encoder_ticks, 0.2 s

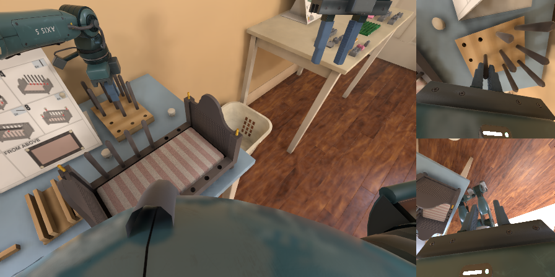R joints 116 60 -99 93 -65 112 -128, 409 -327 300, -24 6 -97, -25 -97 0, 35. L joints 98 12 -122 44 -62 76 -62, 626 168 115, 0 0 -100, 100 4 0, 11. Torso joints 322. Base. Head -12 52. Camera 103 -16 503, 60 -13 -79, -21 -98 0
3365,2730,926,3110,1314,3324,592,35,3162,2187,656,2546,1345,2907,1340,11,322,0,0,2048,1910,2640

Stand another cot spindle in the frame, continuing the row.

3364,2730,926,3110,1314,3324,592,35,3170,2189,658,2549,1346,2914,1341,0,322,0,0,2048,1911,2640
